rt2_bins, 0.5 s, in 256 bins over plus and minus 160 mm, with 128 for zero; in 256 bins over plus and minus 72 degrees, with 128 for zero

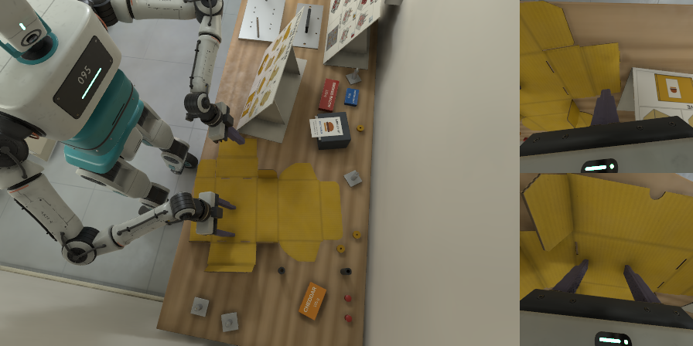R 549 -177 798, 39 12 -91, -31 95 0, 86. L 488 111 843, 41 9 -91, -29 96 -4, 0. Base. Camera 738 -308 1815, -14 31 -94, 95 31 -4

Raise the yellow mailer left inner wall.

0 128 128 128 128 128 128 83 79 158 97 129 132 129 255 128 128 128
